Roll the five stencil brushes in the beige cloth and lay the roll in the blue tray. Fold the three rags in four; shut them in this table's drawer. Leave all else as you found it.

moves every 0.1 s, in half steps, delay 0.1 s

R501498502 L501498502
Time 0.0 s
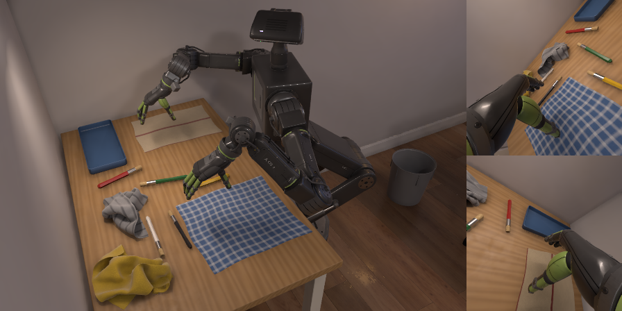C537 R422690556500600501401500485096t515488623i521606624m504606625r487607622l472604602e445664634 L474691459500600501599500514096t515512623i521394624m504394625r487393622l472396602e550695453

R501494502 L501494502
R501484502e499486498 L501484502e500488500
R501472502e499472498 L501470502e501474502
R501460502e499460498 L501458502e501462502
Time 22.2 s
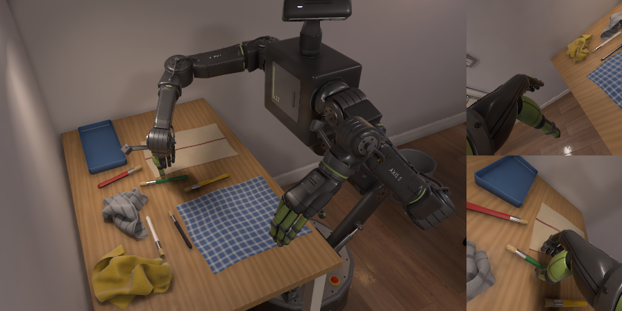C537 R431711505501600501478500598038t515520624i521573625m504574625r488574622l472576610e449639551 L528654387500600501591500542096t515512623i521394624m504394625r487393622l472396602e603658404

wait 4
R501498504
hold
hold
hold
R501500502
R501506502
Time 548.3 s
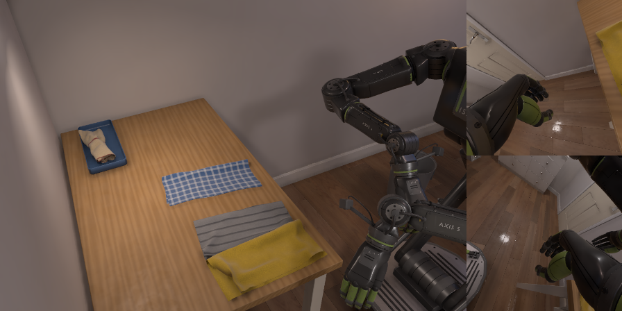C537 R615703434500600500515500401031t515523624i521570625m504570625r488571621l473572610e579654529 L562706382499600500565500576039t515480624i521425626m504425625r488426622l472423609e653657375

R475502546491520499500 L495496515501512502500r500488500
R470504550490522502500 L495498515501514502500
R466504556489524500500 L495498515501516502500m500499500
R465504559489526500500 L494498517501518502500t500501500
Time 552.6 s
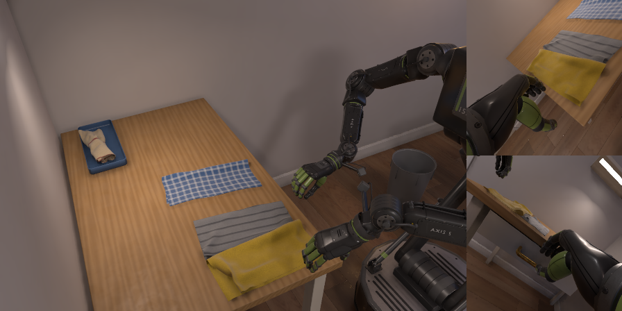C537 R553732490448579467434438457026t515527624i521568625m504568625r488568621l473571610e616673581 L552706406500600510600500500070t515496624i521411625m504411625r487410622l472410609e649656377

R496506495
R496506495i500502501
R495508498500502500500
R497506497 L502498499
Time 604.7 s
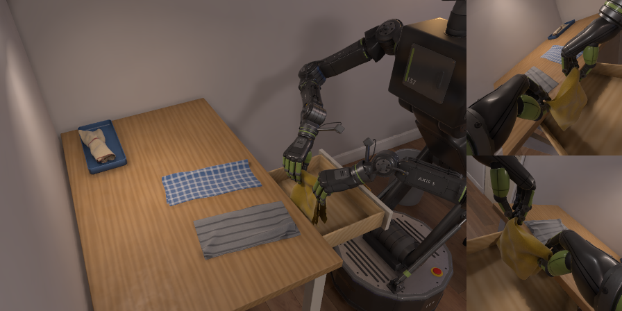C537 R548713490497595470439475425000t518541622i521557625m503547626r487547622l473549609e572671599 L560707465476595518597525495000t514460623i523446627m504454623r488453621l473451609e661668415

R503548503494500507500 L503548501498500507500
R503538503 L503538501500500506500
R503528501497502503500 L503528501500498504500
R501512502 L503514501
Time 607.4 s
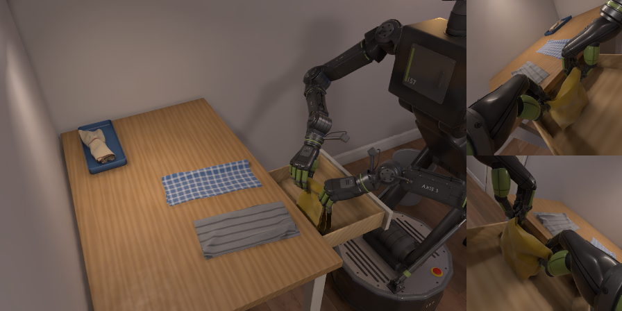C537 R556723493499596471439476425000t518541622i521557625m503547626r487547622l473549609e578677603 L567717469478596518597524494000t514460623i523446627m504454623r488453621l473451609e667674418

R534494517507500491500 L537494518502500489500
R534494517505500492500 L535494518502502489500e505490492
R536496516505500492500 L537496518503502490500e506490493
R534496517506500493500 L534496517501500491500e509494494
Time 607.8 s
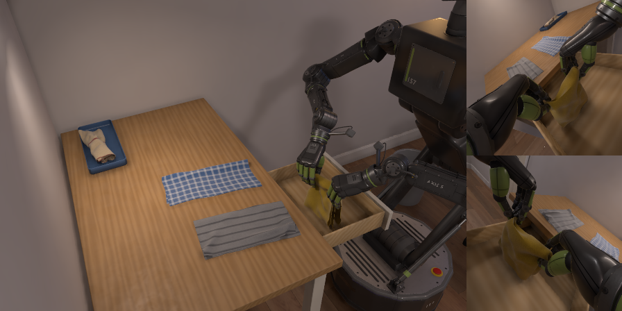C537 R563722497505597475438484423000t518541622i521557625m503547626r487547622l473549609e578676605 L575716472485597520599516494000t514460623i523446627m504454623r488453621l473451609e668672416

R534496517506498493500 L534498517501500491500
R534498517506498493500 L534498517502500493500
R534498517504500494500 L534498517502500493500
R537498518502500495500 L537498518502500493500
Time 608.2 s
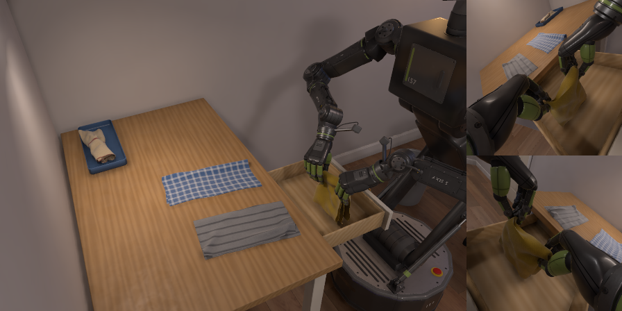C537 R571721501511597480438491422000t518541622i521557625m503547626r487547622l473549609e579676607 L583716476492597522599510495000t514460623i523446627m504454623r488453621l473451609e671672415

R537498518502498495500 L540498519502502495500
R540500519505498496500 L540500519500502496500
R540500519505500496500 L540500519500500494500
R540500519502500495500 L540500519502500493500
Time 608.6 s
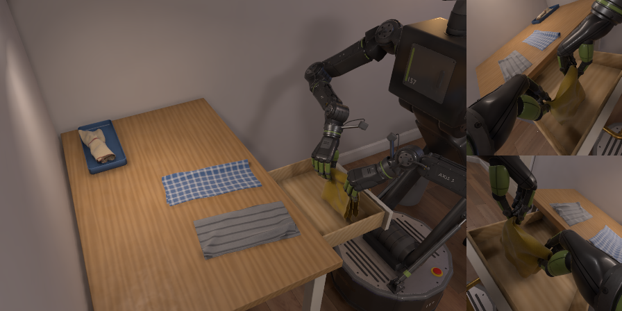C537 R578721504514597482438494422000t518541622i521557625m503547626r487547622l473549609e580676609 L590716480495597523600506494000t514460623i523446627m504454623r488453621l473451609e674672415

R537500518502498495500 L537500518502500495500
R534500517502498495500 L534500517502500495500
R529500514503498497500e501498508 L529500514500500496500
R527502513503500497500e500498504 L527502513500500496500
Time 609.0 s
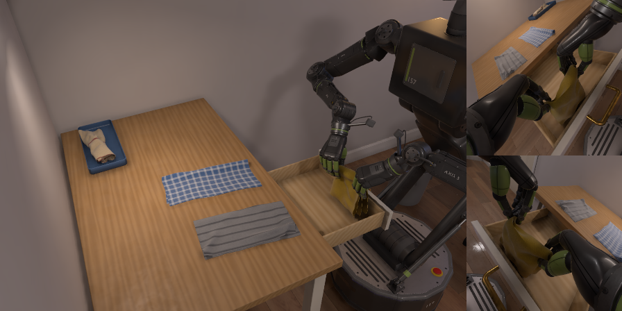C537 R586722508517597484438498421000t518541622i521557625m503547626r487547622l473549609e583677612 L598716483499597524600502494000t514460623i523446627m504454623r488453621l473451609e677673415

R519502510503500497500e501500502 L519502510500500496500
R513502506503500497500 L513502506500500496500
R508514503503500497500 L506514504500502496500
R505528502503500497500 L503528503499502496500
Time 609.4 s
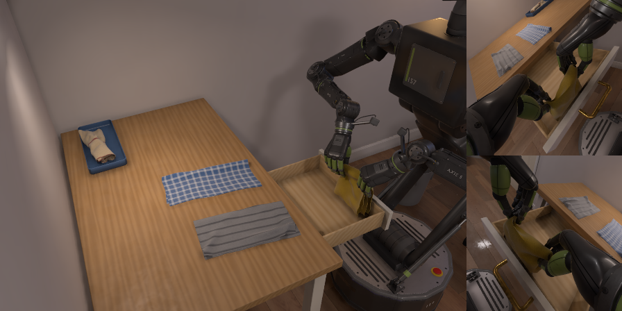C537 R591723510520597486438502421000t518541622i521557625m503547626r487547622l473549609e583677612 L603717485503597524600499495000t514460623i523446627m504454623r488453621l473451609e678674416

R498530501 L497530499499500496500
R492524497502500499500 L492524497
R482518492504500499500 L482518492501500497500
R474514489 L472516488e480496499
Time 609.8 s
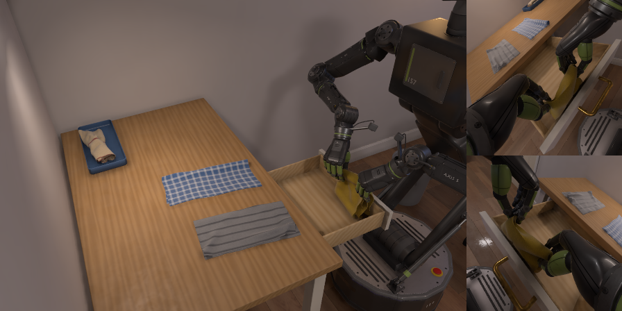C537 R590729510521597489438504421000t518541622i521557625m503547626r487547622l473549609e584679611 L601723485505597524600496494000t514460623i523446627m504454623r488453621l473451609e677675417

R472512488 L466514485
R474512489 L469516486
R474514489 L472518488
R474514489 L471520486
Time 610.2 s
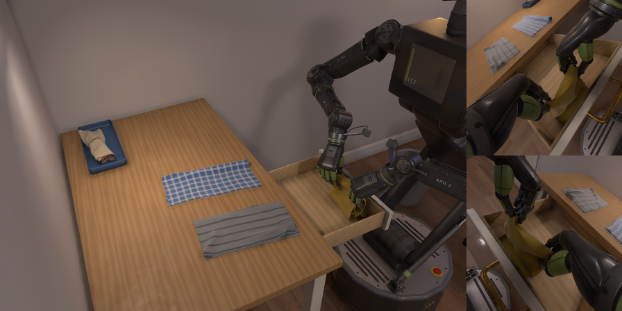C537 R585732507522597490439505421000t518541622i521557625m503547626r487547622l473549609e582679609 L595727482506597524600495494000t514460623i523446627m504454623r488453621l473451609e674675417

R477514490 L471518486500500500500
R479514491500500500500 L473518487
R483512494 L477516490
R487510494 L484512493
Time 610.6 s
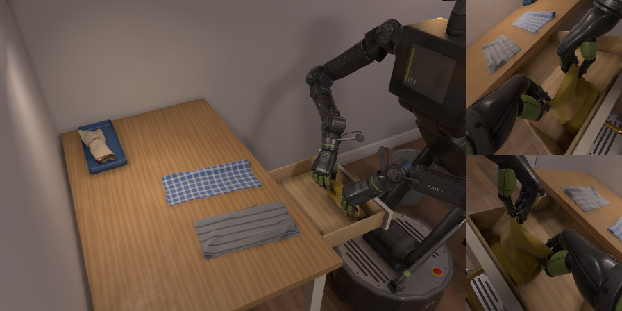C537 R579736505522597490439506421000t518541622i521557625m503547626r487547622l473549609e581679606 L588732479506597524600495494000t514460623i523446627m504454623r488453621l473451609e670676419

L490504497
L497500499
hold
R501498502 L502498499
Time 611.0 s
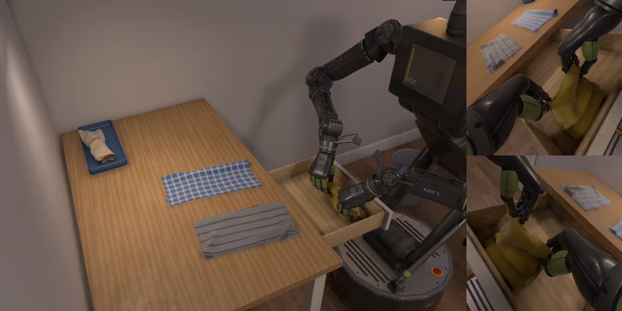C537 R577737504522597489439505421000t518541622i521557625m503547626r487547622l473549609e581679605 L586733478506597524600495494000t514460623i523446627m504454623r488453621l473451609e669676419

hold
hold
R497500499 L497500499
R492502497 L492504497
R490502495 L487506494
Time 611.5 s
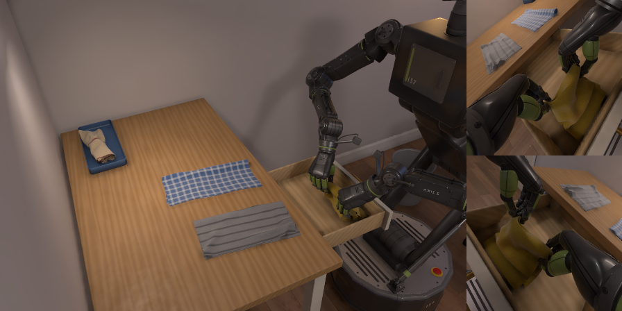C537 R577737504522597489439505421000t518541622i521557625m503547626r487547622l473549609e581679605 L586733478506597524600495494000t514460623i523446627m504454623r488453621l473451609e669676419

R488502496 L484506493
R487504494 L484508493500498500500
R486504492 L484508493
R486504492 L482508492
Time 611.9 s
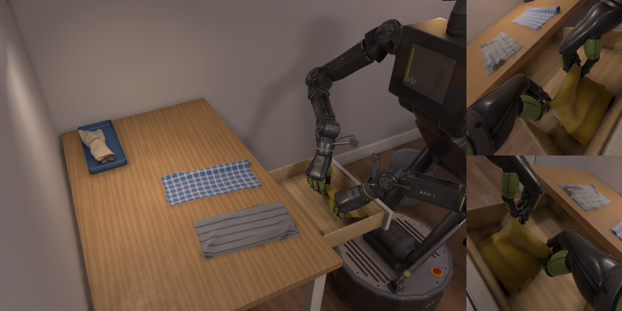C537 R574738503522597490439505421000t518541622i521557625m503547626r487547622l473549609e580679604 L583735476506597524600495495000t514460623i523446627m504454623r488453621l473451609e667677420

R486504492 L482510492
R487504494 L484510491
R487504494 L484508491
R485504495 L482508492
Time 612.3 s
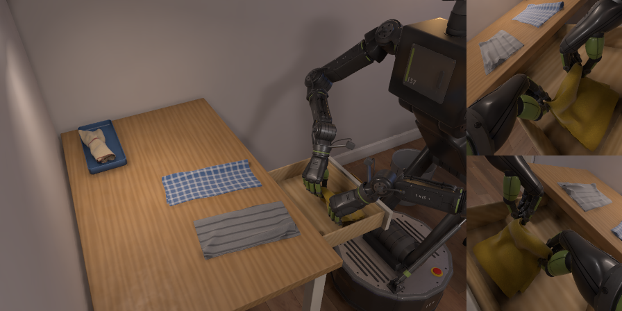C537 R571740501522597490439505421000t518541622i521557625m503547626r487547622l473549609e579679601 L579738474506597524600495495000t514460623i523446627m504454623r488453621l473451609e664677421

R485504495 L482512492
R487506494 L482512492
R489506494e493496492 L484510493
R490504495 L487508494
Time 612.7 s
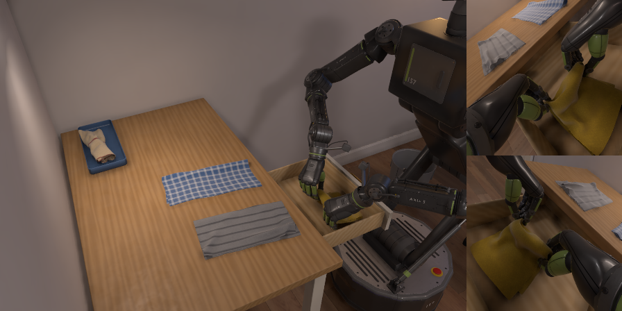C537 R568741499522597490439505421000t518541622i521557625m503547626r487547622l473549609e578679599 L574741472506597524600495495000t514460623i523446627m504454623r488453621l473451609e661678422

R493500498 L492504495
R498500501 L495500498
hold
hold
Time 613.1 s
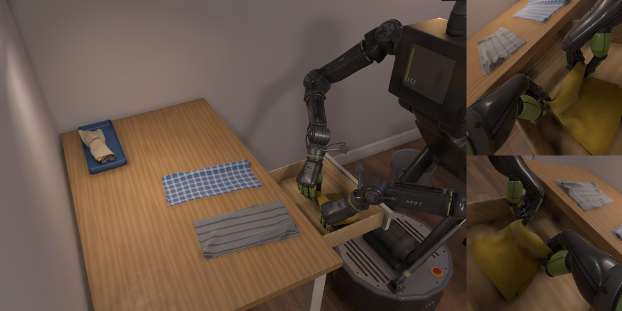C537 R566742499522597489439505421000t518541622i521557625m503547626r487547622l473549609e578678598 L572742471506597524600495495000t514460623i523446627m504454623r488453621l473451609e660678423

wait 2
L502500499499500498500
hold
Rt499510496i499493498m501497498r500502500l499502500 Lt503486495i497511496m500499501r500498500l499499500
Rt498500499i500500499m500506499r500507500l499505500 L503498501497502499500t502497498i498501498m500492501r500492501l500494500
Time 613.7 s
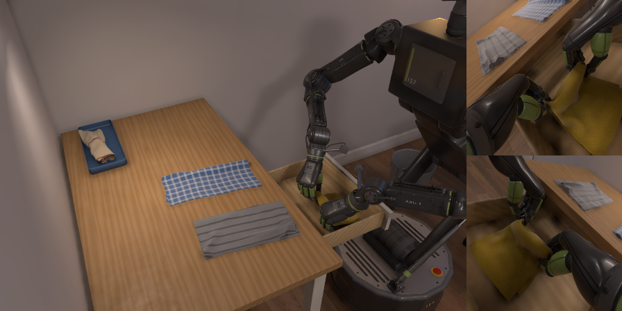C537 R566742499522597489439505421000t518541622i521557625m503547626r487547622l473549609e578678598 L572742471506597524600494495000t514460623i523446627m504454623r488453621l473451609e660678423

R502498499501500502500t497489501i500507500m500513500r499517500l499516501 Lt501509501i499489500m500483503r499479502l498483501
R500500500t497485502i500510500m500516500r500515500l500518500 L503500501t502514501i500488499m499478504r500485500l500481501
R498500501t498484502i500510501m501513500r501509500l500513500 L502500499499500503500t502516502i500488499m500482502l500487500
R496500501496500501500t499492501i500505501m500510500r501507500l501507499 L500500500t501510500i499493498r501495499l501494499
